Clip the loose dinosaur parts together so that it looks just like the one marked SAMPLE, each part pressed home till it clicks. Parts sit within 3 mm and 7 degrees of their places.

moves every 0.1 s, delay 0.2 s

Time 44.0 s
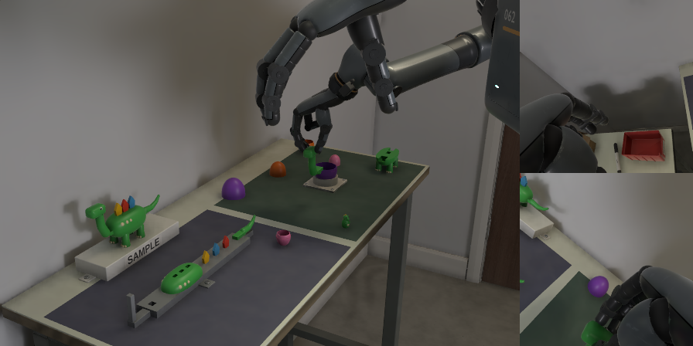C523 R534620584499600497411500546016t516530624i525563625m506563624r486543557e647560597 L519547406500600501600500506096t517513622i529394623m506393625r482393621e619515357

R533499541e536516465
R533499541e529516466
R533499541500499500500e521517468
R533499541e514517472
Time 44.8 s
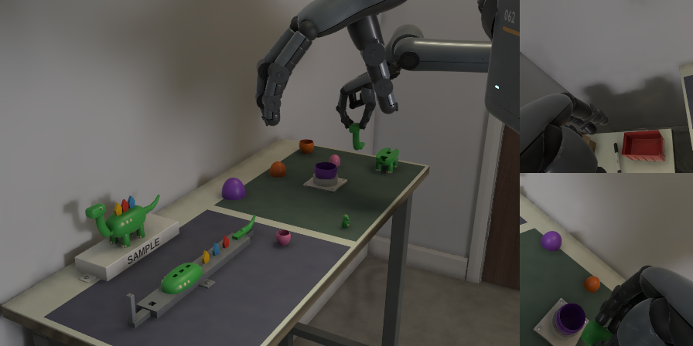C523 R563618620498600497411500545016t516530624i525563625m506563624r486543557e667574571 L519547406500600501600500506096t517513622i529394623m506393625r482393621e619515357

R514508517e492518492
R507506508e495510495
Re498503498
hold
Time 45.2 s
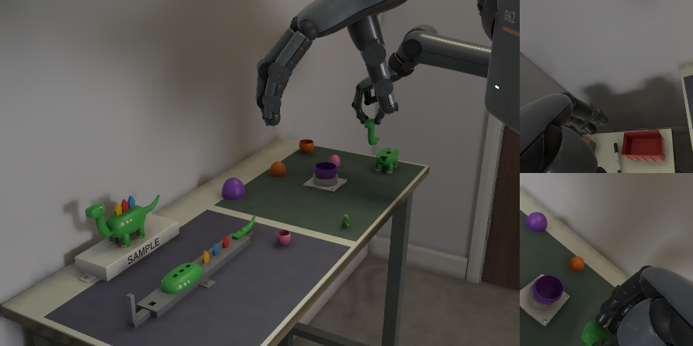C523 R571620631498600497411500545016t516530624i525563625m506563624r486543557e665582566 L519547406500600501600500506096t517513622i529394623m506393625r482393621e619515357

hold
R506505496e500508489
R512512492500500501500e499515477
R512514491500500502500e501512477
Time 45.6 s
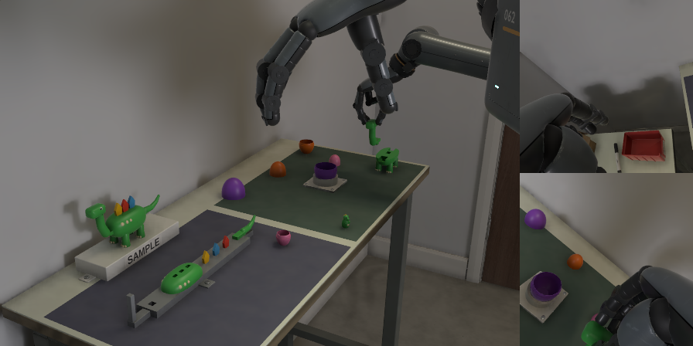C523 R572621631499600498411500545016t516530624i525563625m506563624r486543557e664583564 L519547406500600501600500506096t517513622i529394623m506393625r482393621e619515357

R509512494
R505510497
R502509499499500500500
R501506500
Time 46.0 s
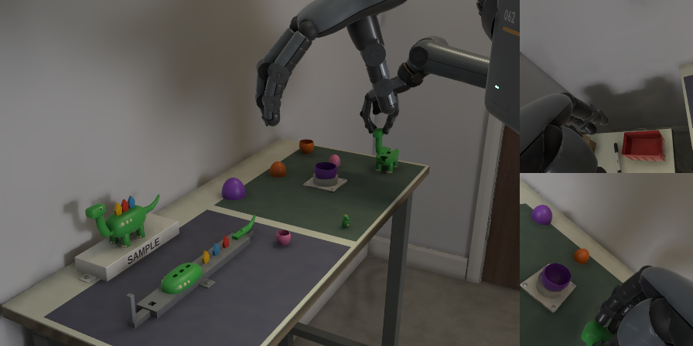C523 R576626628497600498411498545016t516530624i525563625m506563624r486543557e665587557 L519547406500600501600500506096t517513622i529394623m506393625r482393621e619515357

R500504500
hold
R500501500
R500501500
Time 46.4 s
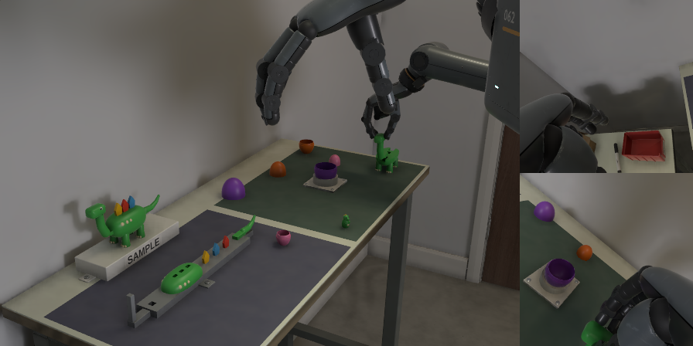C523 R577629628497600497411499545016t516530624i525563625m506563624r486543557e665587557 L519547406500600501600500506096t517513622i529394623m506393625r482393621e619515357

hold
hold
hold
R500500500
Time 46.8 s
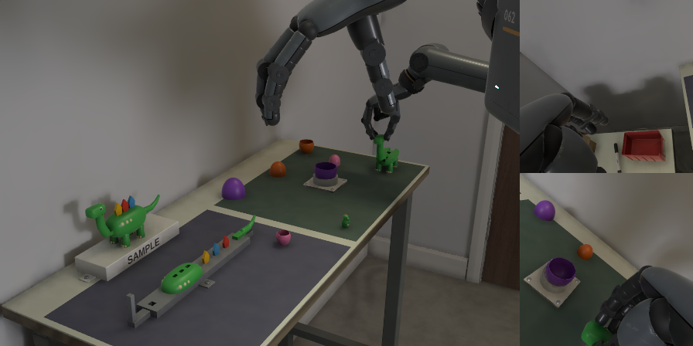C523 R577629628497600497411499545016t516530624i525563625m506563624r486543557e665587557 L519547406500600501600500506096t517513622i529394623m506393625r482393621e619515357

hold
R500501500
R499501500
R500501500
R501501500
R502501499
hold
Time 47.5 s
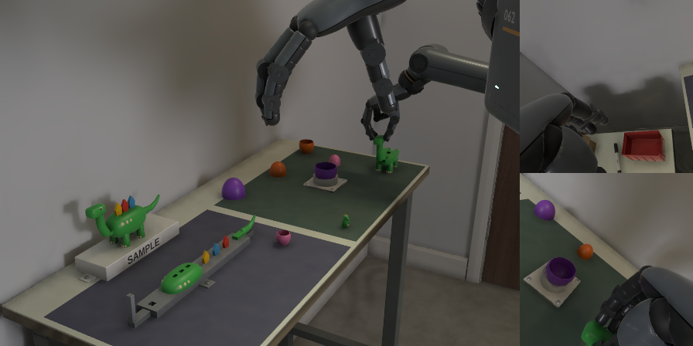C523 R577630628497600497411499545016t516530624i525563625m506563624r486543557e664587556 L519547406500600501600500506096t517513622i529394623m506393625r482393621e619515357

R500500499
hold
R499501500
R498501501
R498500501
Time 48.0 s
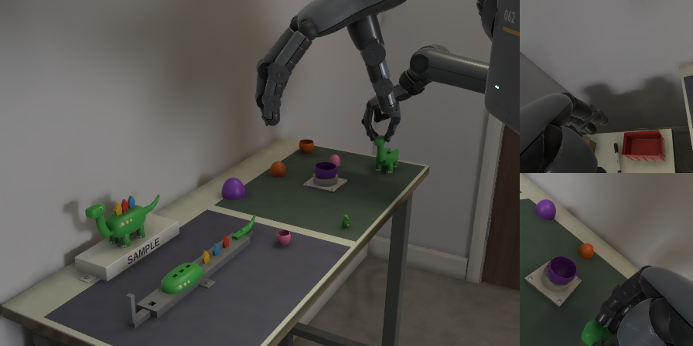C523 R577630627497600497411499545016t516530624i525563625m506563624r486543557e665587556 L519547406500600501600500506096t517513622i529394623m506393625r482393621e619515357

hold
R500501499
hold
R501501499
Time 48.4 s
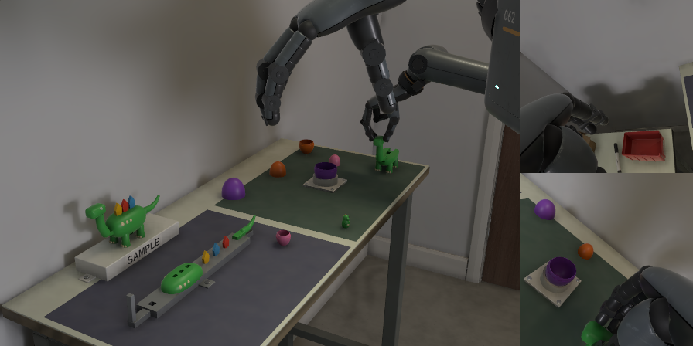C523 R576630628497600497411499545016t516530624i525563625m506563624r486543557e664588556 L519547406500600501600500506096t517513622i529394623m506393625r482393621e619515357

hold
R500502500
R500502500
hold
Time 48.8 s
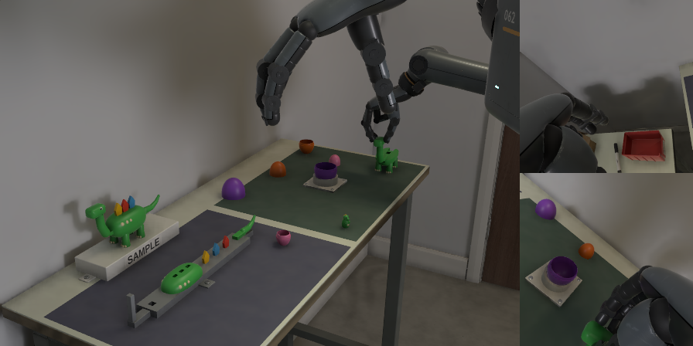C523 R577631627497600497411499545016t516530624i525563625m506563624r486543557e664588556 L519547406500600501600500506096t517513622i529394623m506393625r482393621e619515357

R500501500
hold
hold
Rt502518494i499491497m500491496
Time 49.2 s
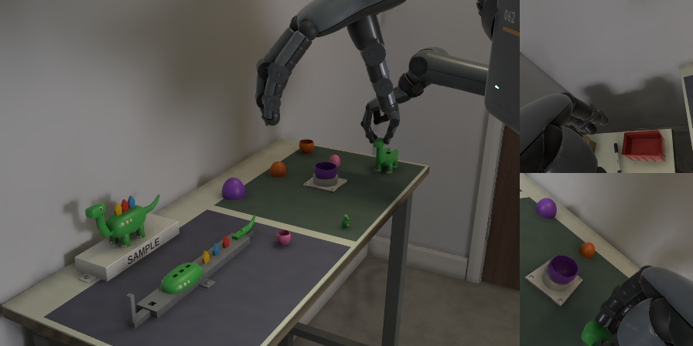C523 R577632627497600497411499545017t516530624i525563625m506563624r486543557e664588556 L519547406500600501600500506096t517513622i529394623m506393625r482393621e619515357

Rt501506498i500497499m500497499
Rt500499500i500501500m500501500
Rt500499500i500501500
Rt500499500i500502500m500502500
Rt500498500i500502500m500502500
Rt500495500i501506500m500506500r500499501
Rt501492500i501508500m500508500r500499505
Rt501494500m500506500
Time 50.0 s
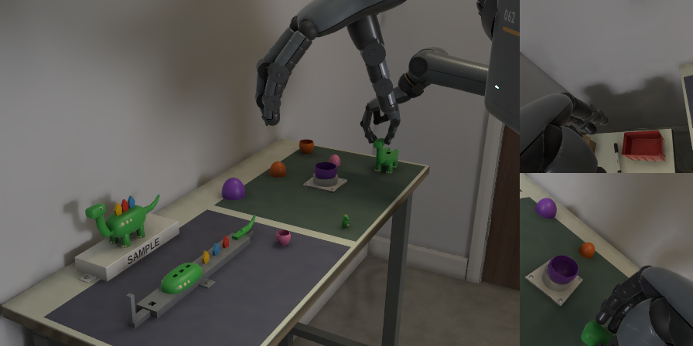C523 R577632627497600497411499545022t516527624i525566625m506566625r486543557e664588556 L519547406500600501600500506096t517513622i529394623m506393625r482393621e619515357

Rr500499505
Rr500499505
hold
R501500501r500499504
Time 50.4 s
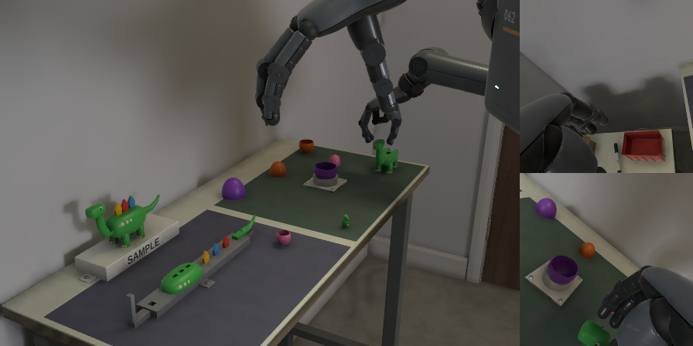C523 R577632627497600497411499545036t517520624i526573625m506573625r487542562e664588556 L519547406500600501600500506096t517513622i529394623m506393625r482393621e619515357

R504500508r500499502
R507500516
R505504524501501500500
R499509529502501499500
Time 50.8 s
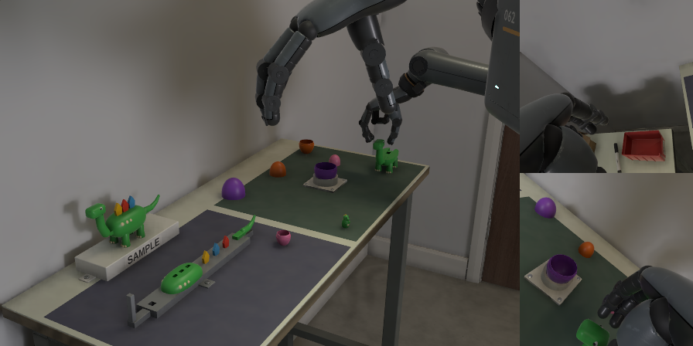C523 R578632630497600497411499545036t517520624i526573625m506573625r487540567e664587558 L519547406500600501600500506096t517513622i529394623m506393625r482393621e619515357

R492516521
R489520511501501499500
R492519504
R497514500
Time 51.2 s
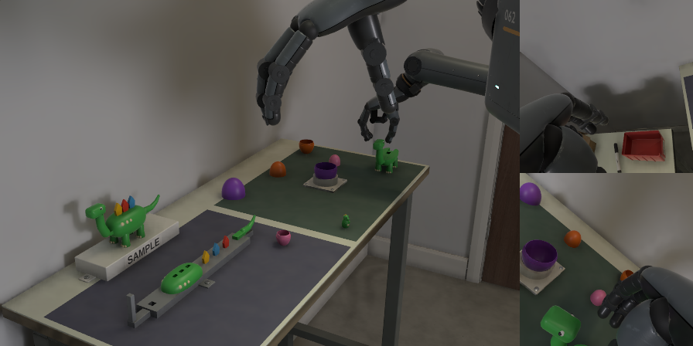C523 R576637640498600498411499546036t517520624i526573625m506573625r487540567e659589564 L519547407500600501600500506096t517513622i529394623m506393625r482393621e619515357

R501508499501500499500
hold
hold
hold
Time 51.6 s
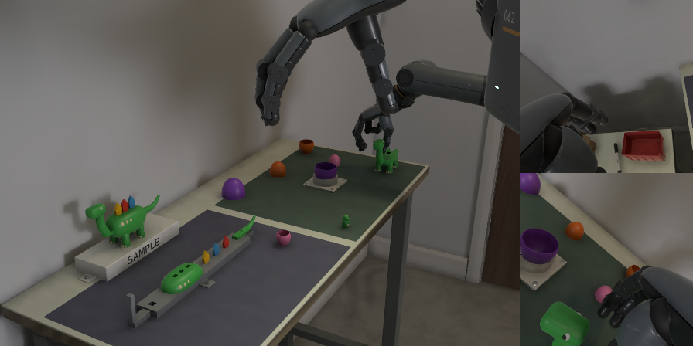C523 R575642641499600499411499546036t517520624i526573625m506573625r487540567e658590564 L519547406500600501600500506096t517513622i529394623m506393625r482393621e619515357

R500503501
R500506502500501501500
R500508501
R501509501
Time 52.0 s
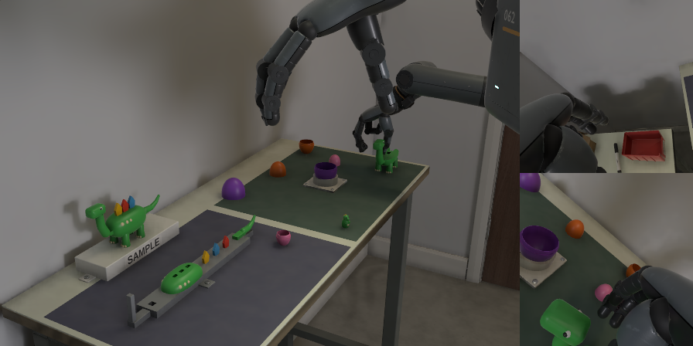C523 R575643641498600500412499547036t517520624i526573625m506573625r487540567e657591564 L519547406500600501600500506096t517513622i529394623m506393625r482393621e619515357

R501511501
R501517501
Rt499501500
hold
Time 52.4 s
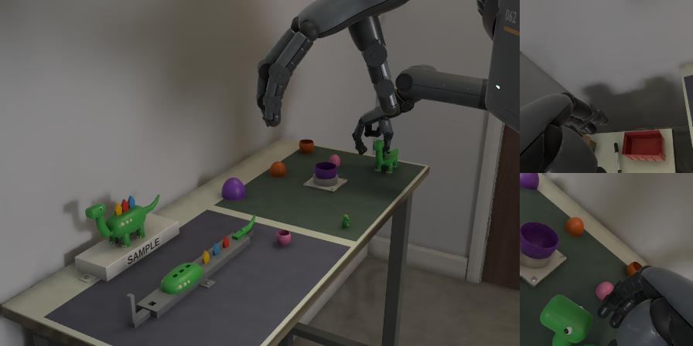C523 R575644641498600500412498547037t518519623i526573625m506573625r487540567e656591564 L519547405500600501600500506096t517513622i529394623m506393625r482393621e619515357

R501509502
R501501501
R500494501t498501501
R500489500
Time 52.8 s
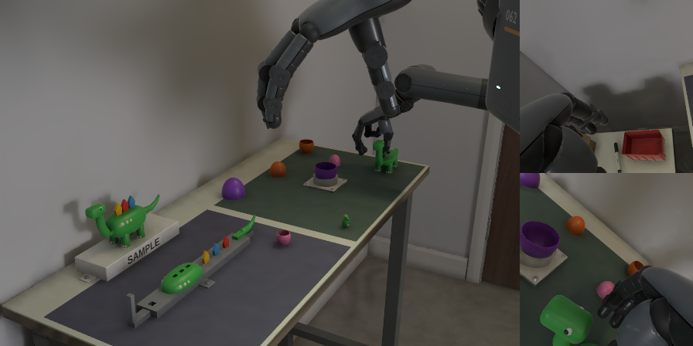C523 R575644641499600499412500547036t517520623i526573625m506573625r487540567e657591564 L519547406500600501600500506096t517513622i529394623m506393625r482393621e619515357

R500490498t500500501
Rt501500500
R500499500
hold
